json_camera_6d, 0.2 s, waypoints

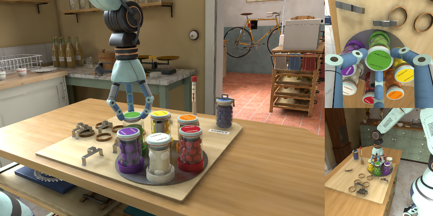R -85 13 750, 4 95 30, 78 -22 59, 49, tips 0 -32 146, 28 16 146, -29 17 146. Base. Camera 366, -4 -95 -30
{"arm": {"position": [-0.085, 0.013, 0.750], "rotation": [-0.629, -0.210, 0.749, 0.776, -0.223, 0.589], "gripper": 0.049, "thumb": [0.000, -0.032, 0.146], "index": [0.028, 0.016, 0.146], "middle": [-0.029, 0.017, 0.146]}, "base": [0.000, 0.000, 0.000]}

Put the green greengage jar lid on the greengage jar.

{"arm": {"position": [-0.084, 0.017, 0.751], "rotation": [-0.628, -0.210, 0.749, 0.777, -0.223, 0.589], "gripper": 0.035, "thumb": [0.000, -0.021, 0.143], "index": [0.016, 0.009, 0.143], "middle": [-0.018, 0.009, 0.142]}, "base": [0.000, 0.000, 0.000]}
